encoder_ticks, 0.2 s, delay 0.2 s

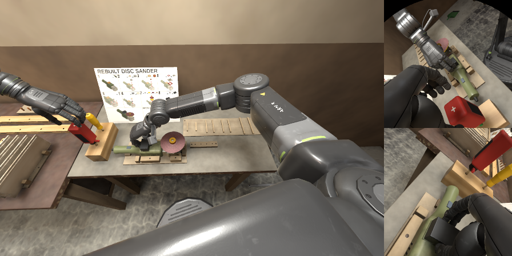R joints 78 16 -102 90 76 -38 4, 424 95 93, 0 1 -100, 27 96 1, 30, tips 16 23 124, 24 68 125, 7 68 125, -10 43 56, -22 42 51. L joints 72 45 -52 62 105 -108 -89, 493 318 251, 0 0 -100, 35 94 0, 62, tips 15 -8 124, 21 -85 125, 4 -86 125, -12 -86 122, -28 -88 109. Torso joints 358. Base. Head -17 53. Camera 65 -20 641, 56 -18 -81, -30 -95 0
2941,2226,889,3070,2913,1619,2092,30,16,23,124,24,68,125,7,68,125,-10,43,56,-22,42,51,2872,2555,1456,2752,3239,817,1033,62,15,-8,124,21,-85,125,4,-86,125,-12,-86,122,-28,-88,109,358,0,0,2048,1850,2657

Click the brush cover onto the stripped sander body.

2930,2220,885,3057,2912,1624,2082,15,18,49,116,23,55,121,6,57,121,-11,43,55,-21,41,51,2874,2552,1455,2743,3238,815,1028,62,16,-8,124,21,-86,125,4,-86,125,-12,-86,122,-28,-87,109,358,0,0,2048,1851,2656
